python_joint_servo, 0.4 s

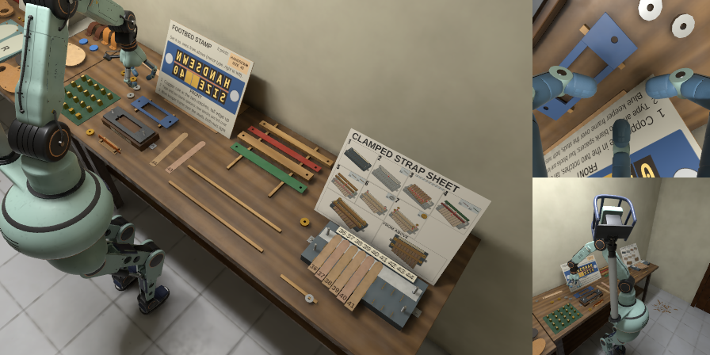R joints -23 24 105 -6 43 11, 433 187 933, 1 -1 -100, 96 28 1, 48, tips 0 -32 133, 27 16 133, -27 16 133. Torso joints 268. Base. Camera -243 -992 1954, 48 39 -79, 63 -77 0
arm.servo_j([-0.403, 0.424, 1.831, -0.098, 0.746, 0.188])
arm.gripper.move(0.048)
arm.move_thumb(0.000, -0.032, 0.133)
arm.move_index(0.027, 0.016, 0.133)
arm.move_middle(-0.027, 0.016, 0.133)
torso.move(0.268)
base.move(0.000, 0.000, 0.000)

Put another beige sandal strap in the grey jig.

arm.servo_j([-0.500, 0.650, 1.421, -0.095, 0.931, 0.489])
arm.move_index(0.027, 0.015, 0.133)
